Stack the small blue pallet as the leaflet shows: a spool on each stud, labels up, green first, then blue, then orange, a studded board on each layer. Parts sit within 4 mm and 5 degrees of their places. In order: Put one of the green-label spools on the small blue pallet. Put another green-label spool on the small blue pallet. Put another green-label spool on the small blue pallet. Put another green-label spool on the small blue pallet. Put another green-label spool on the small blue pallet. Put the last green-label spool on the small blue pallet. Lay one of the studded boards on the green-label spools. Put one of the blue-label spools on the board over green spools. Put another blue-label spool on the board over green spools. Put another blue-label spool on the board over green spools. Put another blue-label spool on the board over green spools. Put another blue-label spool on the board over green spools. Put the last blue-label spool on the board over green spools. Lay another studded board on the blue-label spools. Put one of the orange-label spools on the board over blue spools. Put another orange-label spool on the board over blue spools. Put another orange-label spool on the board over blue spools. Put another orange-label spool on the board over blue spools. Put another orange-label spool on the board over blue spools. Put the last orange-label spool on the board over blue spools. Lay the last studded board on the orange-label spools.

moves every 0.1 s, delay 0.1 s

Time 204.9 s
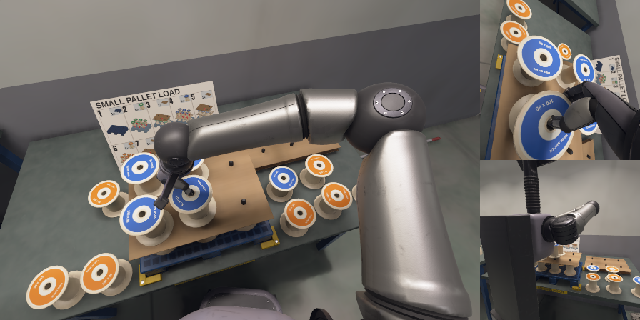C555 R468618308531595488417532545018t512521605i518553605m503549605r489547603e547550301

R502512497500500501500
R500514498
R499513499
R499511499
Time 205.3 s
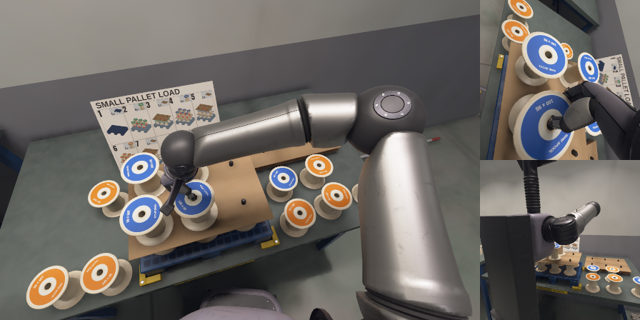C555 R468622307529595488416531545018t512521605i518553605m503549605r489547603e547551301

R500507499
R500504499
hold
hold
